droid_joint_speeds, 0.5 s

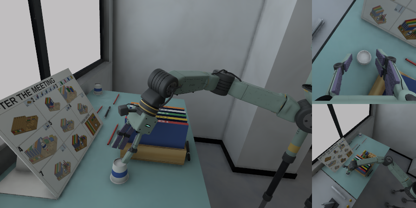R joints 22 99 -85 74 -93 71 22, 912 219 889, 40 24 -88, 53 -85 0, 61. Torso joints 580. Base. Camera 813 675 1269, 2 -91 -41, -99 -7 10

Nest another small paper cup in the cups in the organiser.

[0.02, -0.10, -0.08, 0.06, -0.09, -0.10, 0.04, 0.49, 0.000, 0.000, 0.000, 0.000]
